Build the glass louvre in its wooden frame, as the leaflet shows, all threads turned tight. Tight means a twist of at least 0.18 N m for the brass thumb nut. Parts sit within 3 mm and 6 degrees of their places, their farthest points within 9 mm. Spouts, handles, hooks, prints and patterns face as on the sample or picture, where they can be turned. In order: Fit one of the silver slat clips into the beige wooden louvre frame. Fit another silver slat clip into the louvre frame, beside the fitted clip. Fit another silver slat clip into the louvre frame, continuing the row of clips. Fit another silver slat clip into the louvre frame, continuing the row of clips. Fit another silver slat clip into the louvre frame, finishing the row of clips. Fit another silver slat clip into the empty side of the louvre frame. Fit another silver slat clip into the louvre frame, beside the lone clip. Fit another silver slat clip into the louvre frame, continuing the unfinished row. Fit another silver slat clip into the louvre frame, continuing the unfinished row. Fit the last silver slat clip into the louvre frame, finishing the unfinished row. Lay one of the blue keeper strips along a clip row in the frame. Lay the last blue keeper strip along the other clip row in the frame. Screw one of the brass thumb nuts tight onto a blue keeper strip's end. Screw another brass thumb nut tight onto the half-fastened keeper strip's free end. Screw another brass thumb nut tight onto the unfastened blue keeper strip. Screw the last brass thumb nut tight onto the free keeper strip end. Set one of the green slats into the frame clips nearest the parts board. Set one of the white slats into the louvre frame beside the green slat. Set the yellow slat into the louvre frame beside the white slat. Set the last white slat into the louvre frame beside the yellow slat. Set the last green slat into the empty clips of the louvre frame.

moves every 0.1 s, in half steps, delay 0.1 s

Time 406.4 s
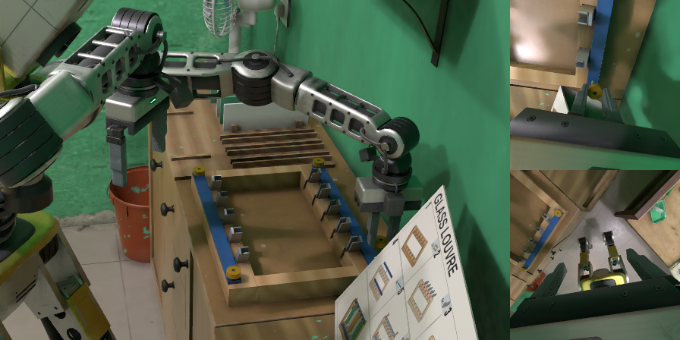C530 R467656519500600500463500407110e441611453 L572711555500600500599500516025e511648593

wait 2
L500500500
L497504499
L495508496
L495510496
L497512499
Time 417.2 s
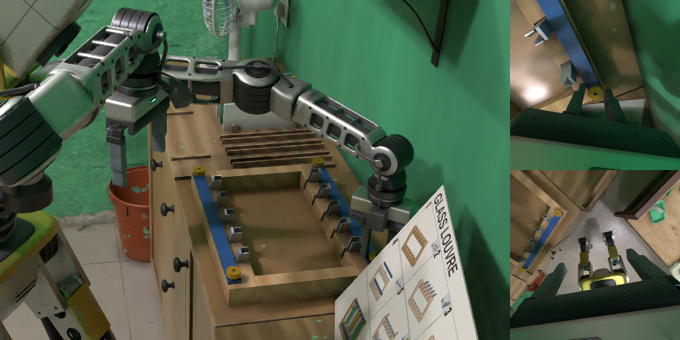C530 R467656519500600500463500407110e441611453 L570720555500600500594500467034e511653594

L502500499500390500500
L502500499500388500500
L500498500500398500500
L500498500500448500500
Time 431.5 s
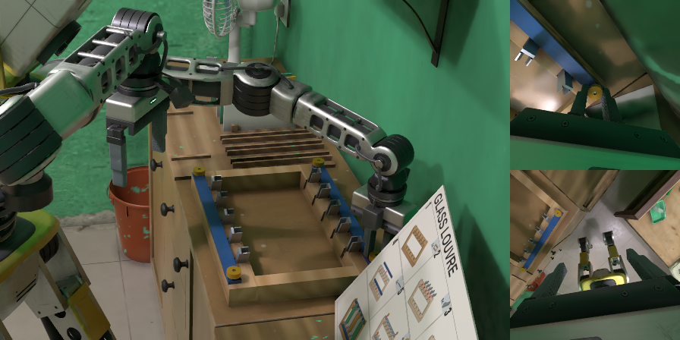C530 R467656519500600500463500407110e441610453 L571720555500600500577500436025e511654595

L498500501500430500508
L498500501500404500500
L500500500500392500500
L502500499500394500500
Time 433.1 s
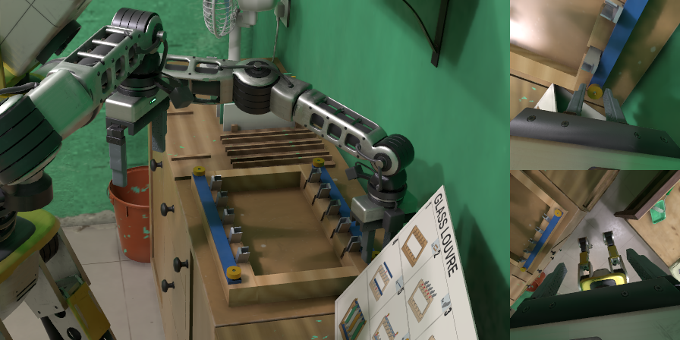C530 R467656519500600500463500407110e441610453 L571719555500600500593500538033e511653594

L500500500500566500500
L500500500500594500500
L500500500500608500500
L498500501500606500500
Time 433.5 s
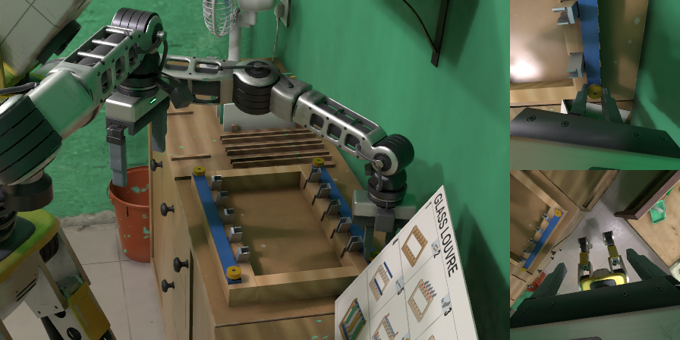C530 R467656519500600500463500407110e441610453 L571719555500600500599500484024e511653594

L498500501500580500500
L498500501500554500500
L498500501500540500500
L498500501500536500500
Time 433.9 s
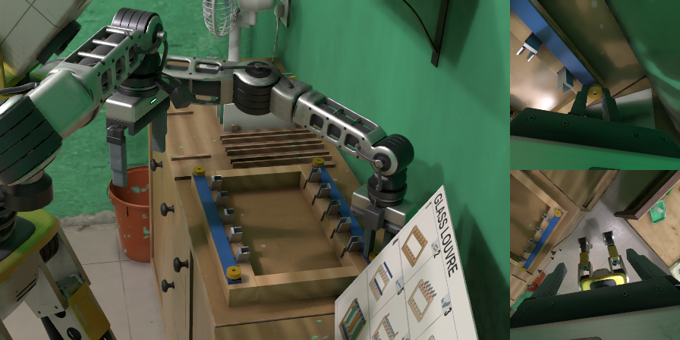C530 R467656519500600500463500407110e441610453 L571719555500600500577500436024e511653595

L498500501500536500500
L498500501500532500500
L498500501500506500500
L498500501500480500500
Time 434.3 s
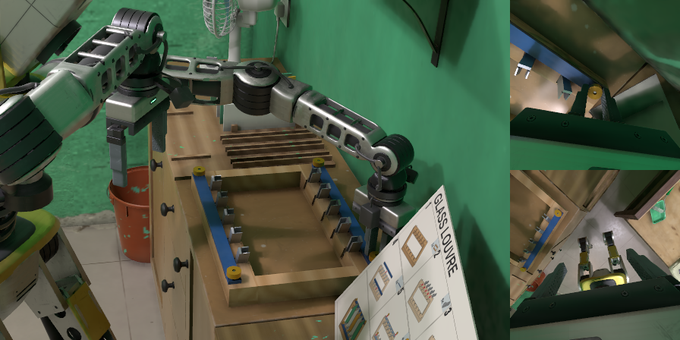C530 R467656519500600500463500407110e441610453 L571719555500600500560500420024e511654595

L498500501500466500500
L498500501500462500500
L498500501500460500500
L498500501500456500510
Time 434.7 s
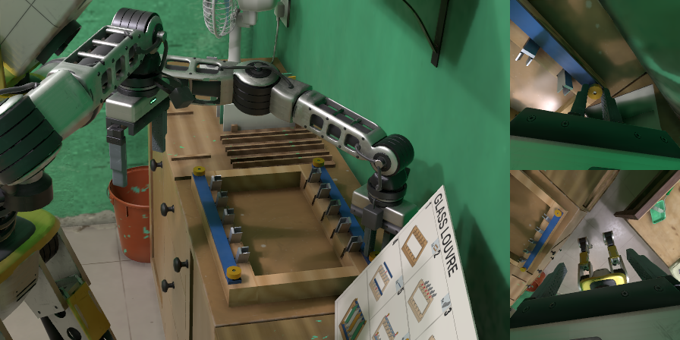C530 R467656519500600500463500407110e441610453 L571719555500600500577500436024e511654595

L498500501500432500509
L498500501500404500500
L500500500500390500500
L502500499500388500500
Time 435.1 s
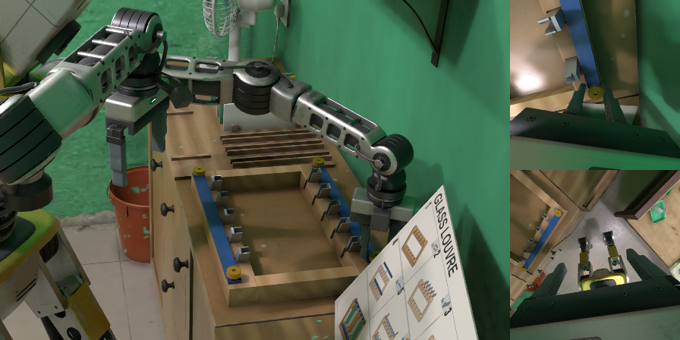C530 R467656519500600500463500407110e441610453 L570720555500600500599500486033e511653595

L502500499500390500500
L500500500500404500500
L500500500500478500500
L500500500500560500466
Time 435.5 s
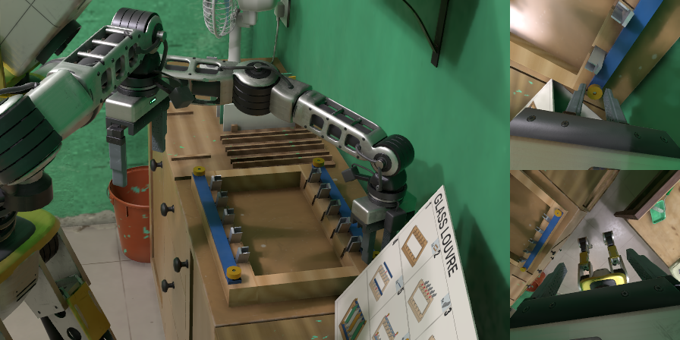C530 R467656519500600500463500407110e441610453 L570720555500600500585500553033e511653594

L500500500500602500500
L500500500500606500500
L500500500500582500500
L500500500500554500500
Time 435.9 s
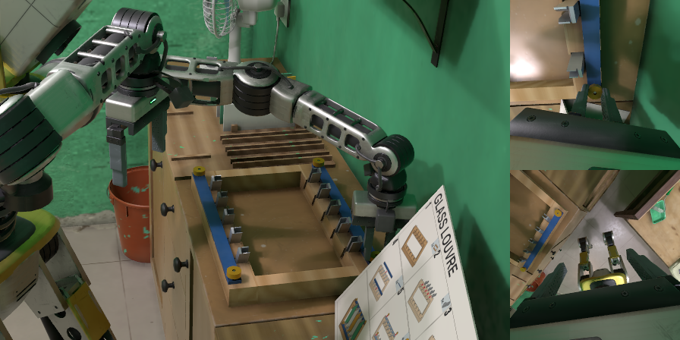C530 R467656519500600500463500407110e441610453 L571720555500600500599500488023e511654594

L498500501500540500500
L498500501500538500500
L500500500500494500500
hold
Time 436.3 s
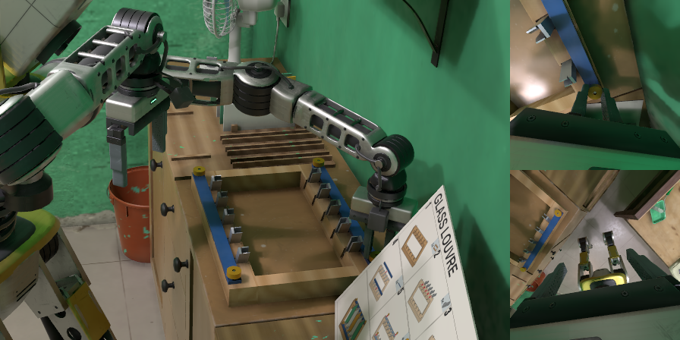C530 R467656519500600500463500407110e441610453 L571720555500600500592500461023e511654595

hold
hold
hold
L500500500500536500500
L500500500500574500500
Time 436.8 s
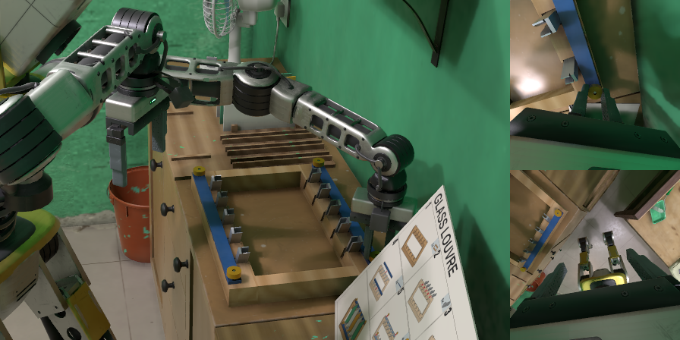C530 R467656519500600500463500407110e441610453 L571720555500600500596500471023e511654594

L500500500500592500500
L500500500500578500500
L500500500500510500500
L500500500500436500510
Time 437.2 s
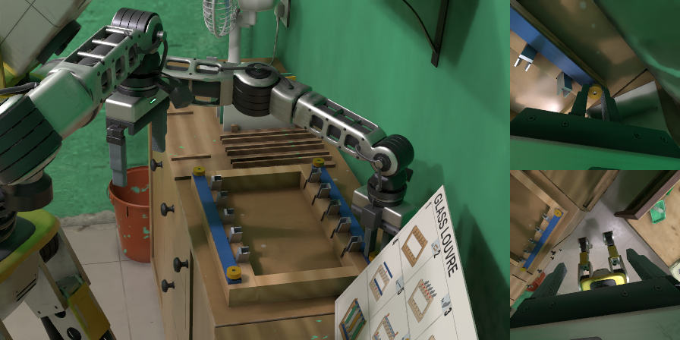C530 R467656519500600500463500407110e441610453 L571720555500600500565500424023e511654595

L499500498500396500500
L499500498500388500500
L500500500500390500500
L500500500499390498500
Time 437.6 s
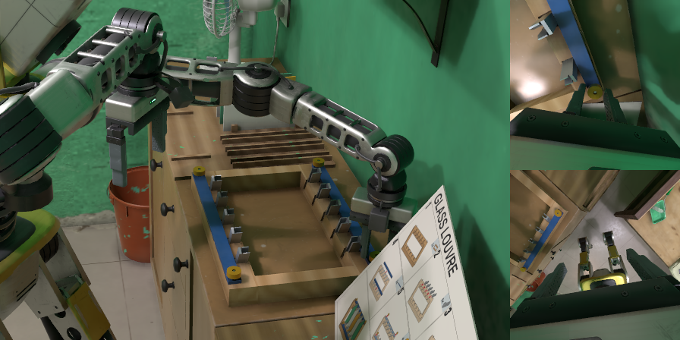C530 R467656519500600500463500407110e441610453 L571720555500600500597500475033e511654594

L500500500499388498500
L498500501500402500500
L500500500498478501500
L500500500498562501466
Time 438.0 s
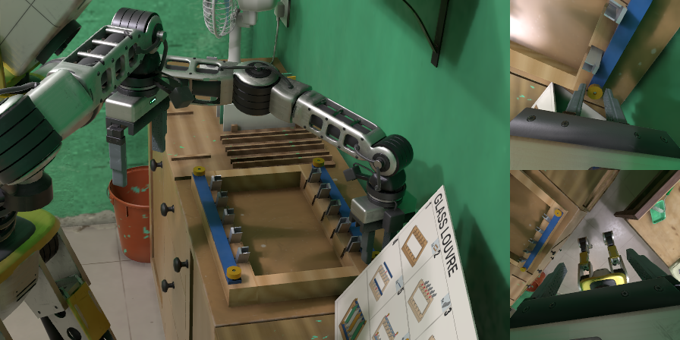C530 R467656519500600500463500407110e441610453 L570720555501600500586499550033e511654595

L500500500500604500500
L500500500500610500500
L499500498500610500500
L499500498500612500500
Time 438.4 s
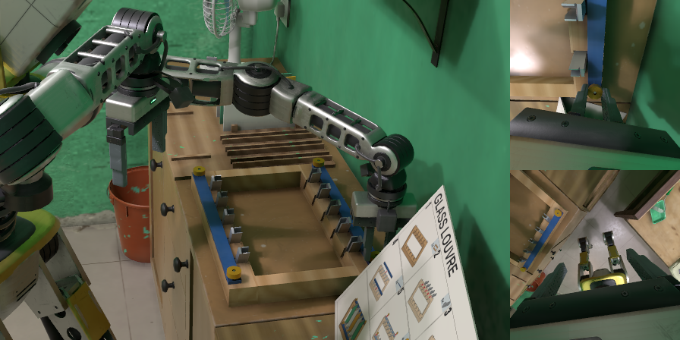C530 R467656519500600500463500407110e441610453 L571720555500600499600500494024e511654595

L499500498500612500500
L499500498500596500500
L499500498500522500500
L497500499500440500510
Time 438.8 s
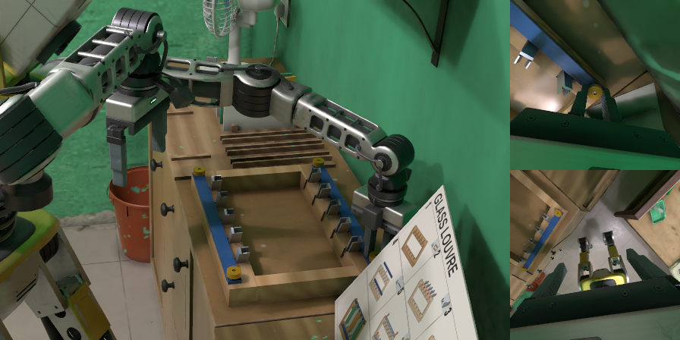C530 R467656519500600500463500407110e441610453 L571720555500600500567500426024e511655595

L497500499500398500509
L500500500500388500500
L503498501500388500500
L500500500500388500500e502492499
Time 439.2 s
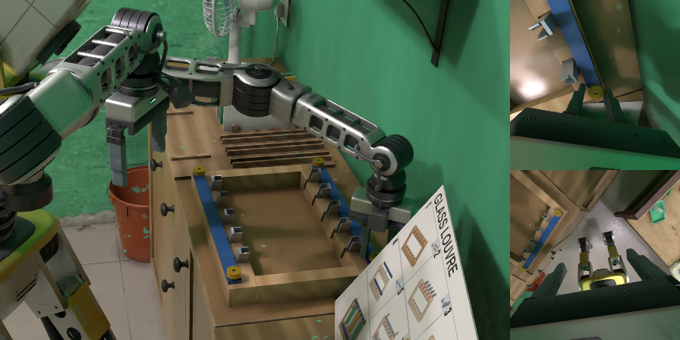C530 R467656519500600500463500407110e441610453 L570720555500600499597500475033e511655595

L500500500500388500500
L500500500500404500500
L500498500500478500500
L500500500500560500466
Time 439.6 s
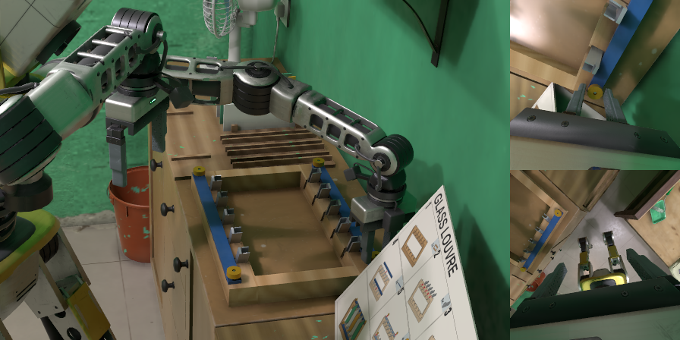C530 R467656519500600500463500407110e441610453 L570720555500600500587500550033e511654595

L500500500500602500500
L500500500501612502500
L500500500501612502500
L498500501500612500500
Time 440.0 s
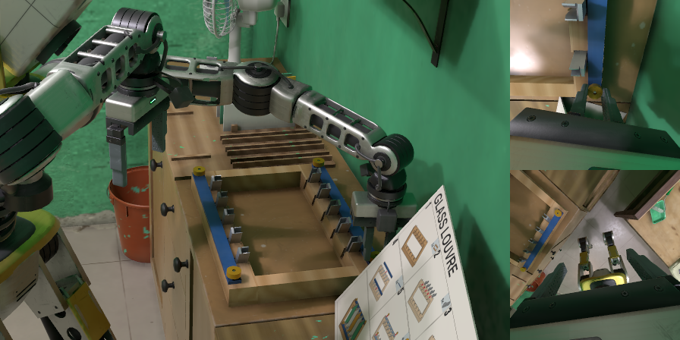C530 R467656519500600500463500407110e441610453 L571719555500600500600500494025e511654595

L498500501501610502500
L498500501501596502500
L498500501501522502500
L498500501501440502510
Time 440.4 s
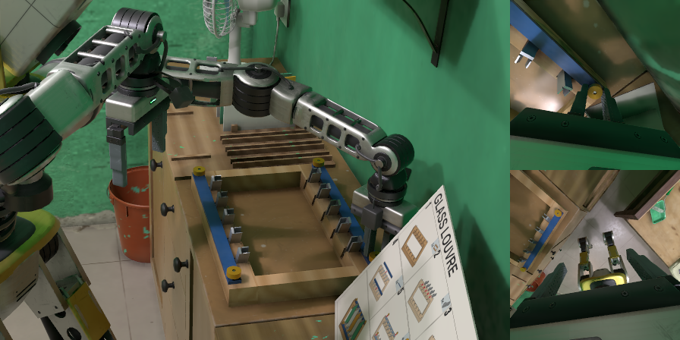C530 R467656519500600500463500407110e441610453 L571720555500600500567500426025e511655595

L498500501501398502508
L498500501501390502500
L500500500500388500500
L500500500502388499500
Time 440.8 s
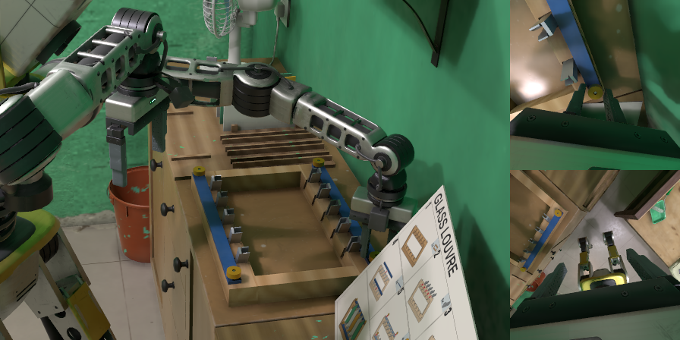C530 R467656519500600500463500407110e441610453 L570720555500600500597500475033e511655595

L500500500501388502500
L499500498500404500500
L500500500500480500500
L501500502500560500467
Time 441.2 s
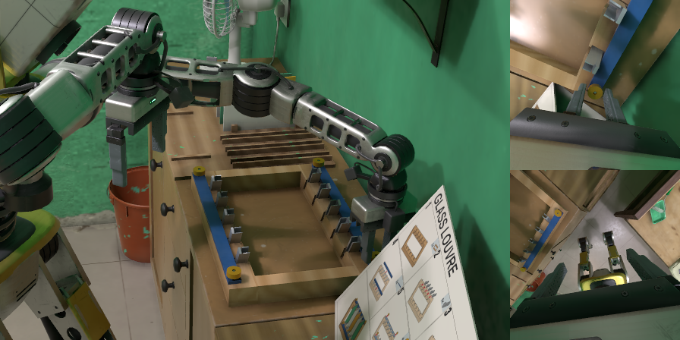C530 R467656519500600500463500407110e441610453 L570720555500600500587500550033e511654595

L500500500500602500500
L500500500500610500500
L499500498500612500500
L499500498500612500500
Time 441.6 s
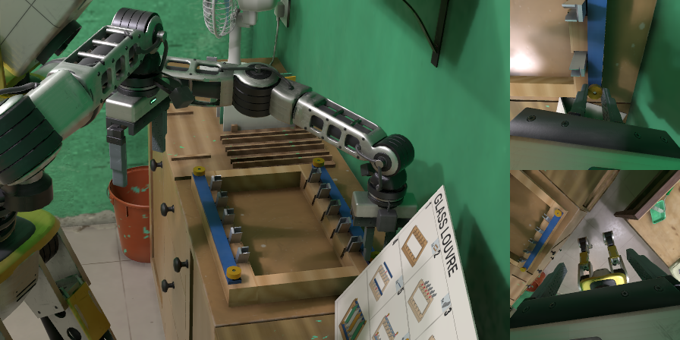C530 R467656519500600500463500407110e441610453 L571720555500600500600500494024e511655595

L499500498500612500500
L499500498500596500500
L497500499500522500500e499492503
L497500499500440500510
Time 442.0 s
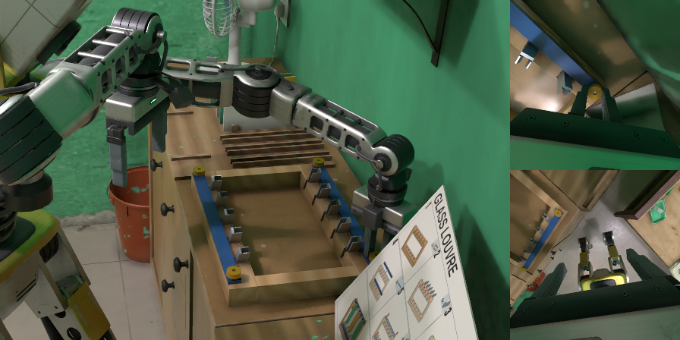C530 R467656519500600500463500407110e441610453 L571720555500600500567500426024e511655595

L497500499500398500509
L500500500500388500500
L501500502500386500500
L500500500500388500500
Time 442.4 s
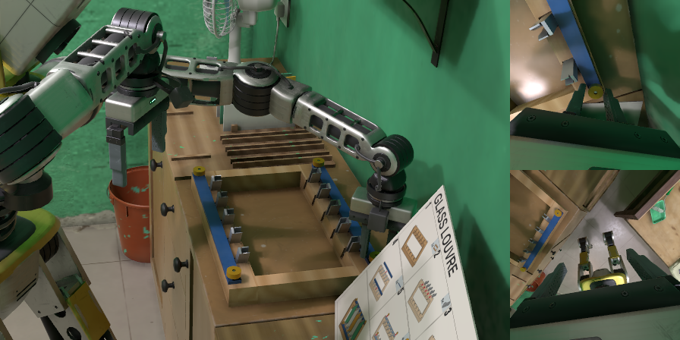C530 R467656519500600500463500407110e441610453 L570720555500600500597500475033e511654594

L500500500502390499500
L500500500502396499500
L500500500500434500500
L500500500500474500500
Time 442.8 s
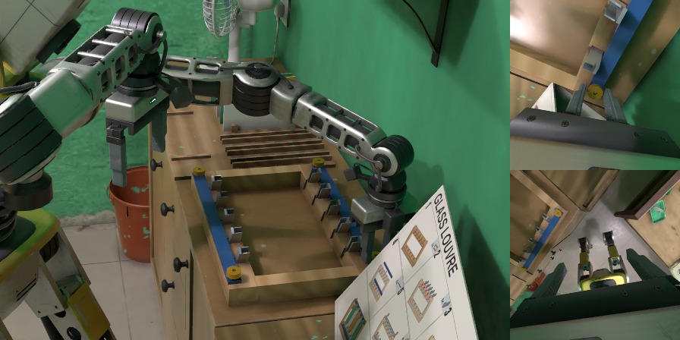C530 R467656519500600500463500407110e441610453 L570720555500600501586499552033e511654594

hold
L500500500
L500500500500508500466
L500500500500546500500
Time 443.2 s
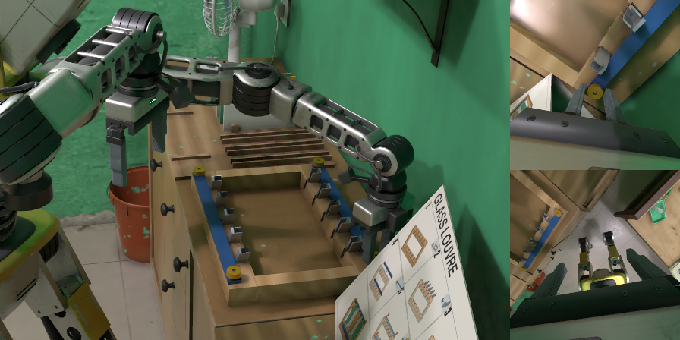C530 R467656519500600500463500407110e441610453 L570720555500600501579499561033e511654594

L500500500498586501500
L500500500498608501500
L500500500500612500500
L500500500498610501500
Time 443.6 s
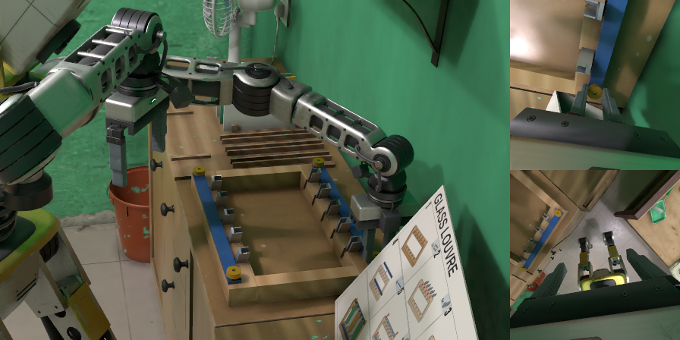C530 R467656519500600500463500407110e441610453 L571720555500600501599499514025e511654594

L500500500498610501500
L500500500500612500500
L500500500500596500500
L500500500500520500500
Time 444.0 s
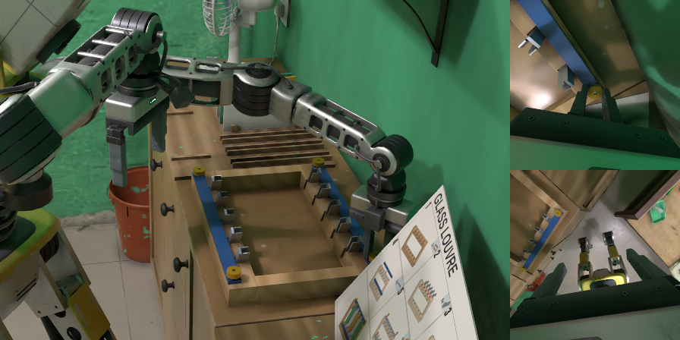C530 R467656519500600500463500407110e441610453 L571720555501600500578499437025e511655595

L500500500500440500510
L500500500498398501508
L499500498498390501500
L499498498500390500500
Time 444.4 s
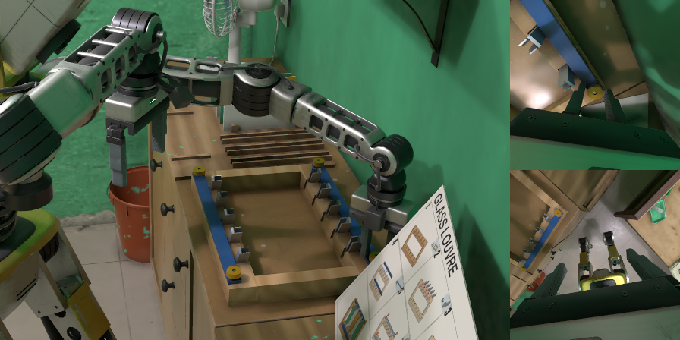C530 R467656519500600500463500407110e441610453 L571720555501600500590499456033e511655595

L500498500500390500500
L500500500500388500500
L500502500500402500500
L500500500500478500500
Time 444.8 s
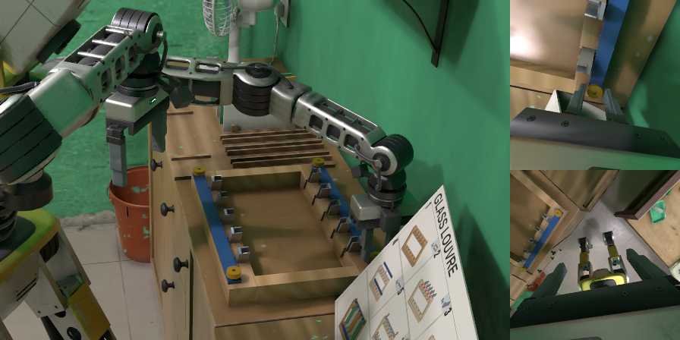C530 R467656519500600500463500407110e441610453 L571720555501600500594499535033e511654595

L500500500500562500467
L498500501500604500500
L498500501500610500500
L500500500500610500500
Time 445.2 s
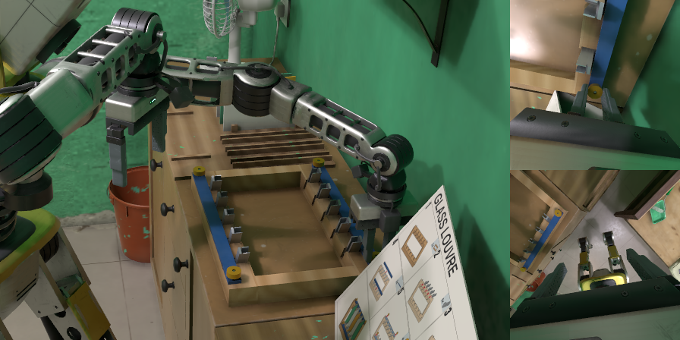C530 R467656519500600500463500407110e441610453 L571720555501600500599499513025e511655595

L500500500500612500500
L500500500500612500500
L500500500501596502500
L500500500501522502500e498492494
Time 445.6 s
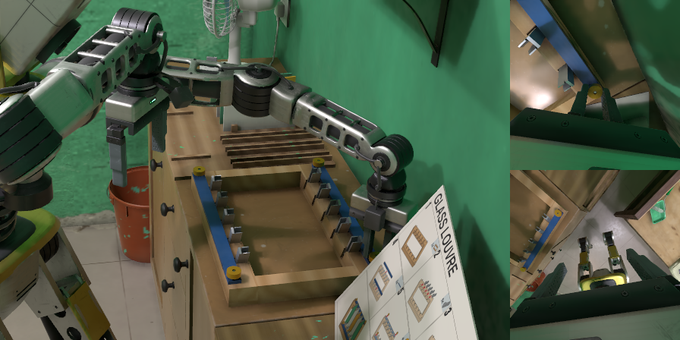C530 R467656519500600500463500407110e441610453 L571720555501600500578499438024e511655595

L500500500501440502510
L498500501501398502508
L498500501500388500500
L501500502500388500500
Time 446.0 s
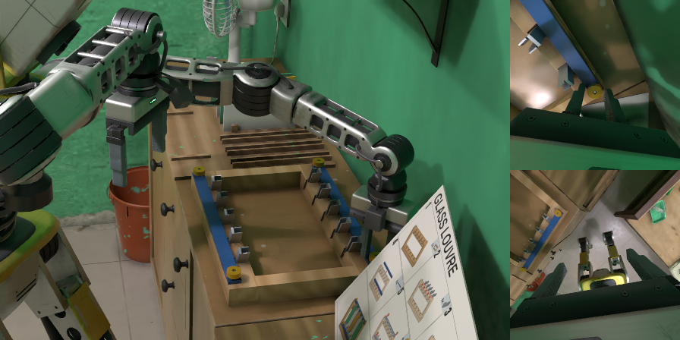C530 R467656519500600500463500407110e441610453 L570720555500600500590500456033e511654595

L500500500500388500500
L499500498501390502500
L500498500500404500500
L500500500500478500500
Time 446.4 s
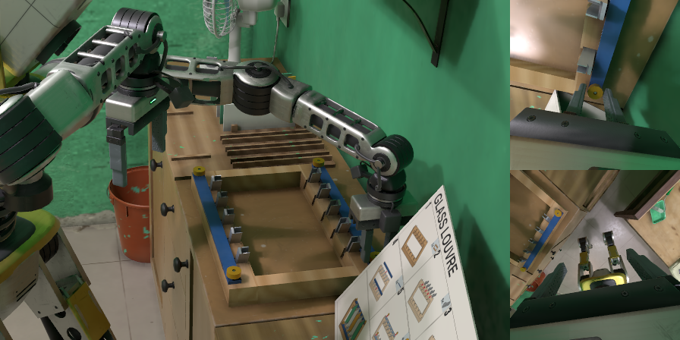C530 R467656519500600500463500407110e441610453 L570720555500600500594500535032e511654595

L501500502500560500467
L500500500498604501500
L500500500500612500500
L500500500500610500500
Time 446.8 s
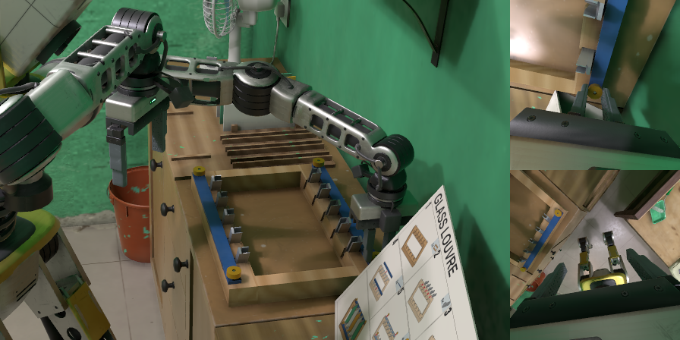C530 R467656519500600500463500407110e441610453 L571720555500600500599500514024e511654595

L500500500501610502500
L499500498500612500500
L498500501500598500500
L498500501501522502500
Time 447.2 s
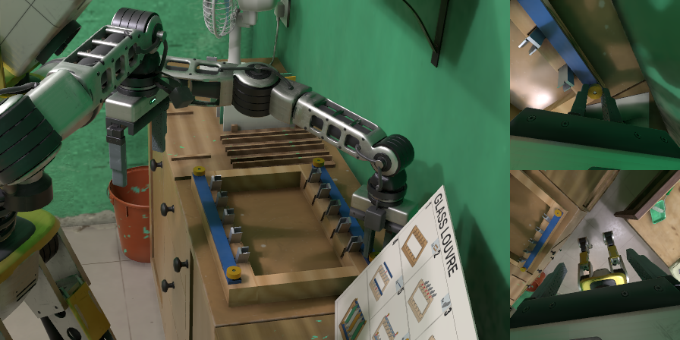C530 R467656519500600500463500407110e441610453 L571720555500600500578500438024e511655595

L498500501501440502510
L498500501500396500509
L500500500500388500500
L500500500501388502500
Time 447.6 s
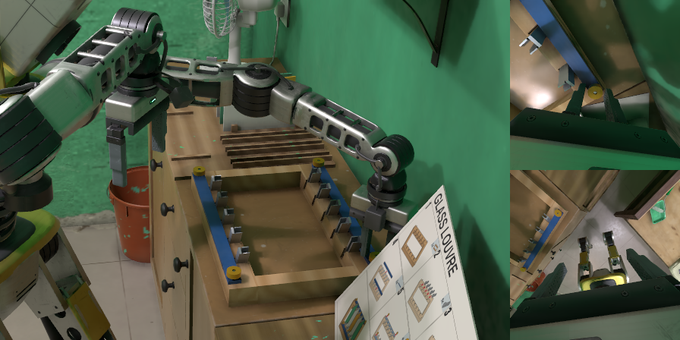C530 R467656519500600500463500407110e441610453 L570720555500600500590500456033e511655595

L499500498501390502500
L500500500500390500500
L500500500500404500500
L500500500500478500500
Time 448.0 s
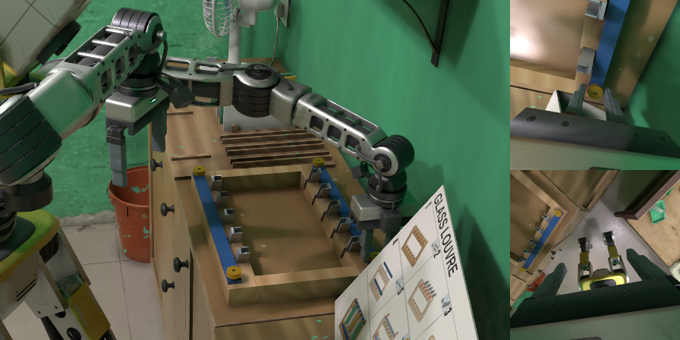C530 R467656519500600500463500407110e441610453 L570720555500600500594500535033e511654594

L500500500500560500467
L500500500500602500500
L500500500500610500500
L500500500500612500500
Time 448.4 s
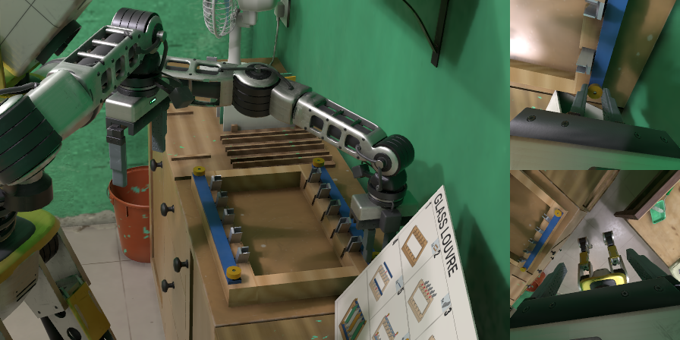C530 R467656519500600500463500407110e441610453 L571720555500600500599500514025e511655594

L500500500500612500500
L498500501500612500500
L500500500500604500500
L500500500500566500500
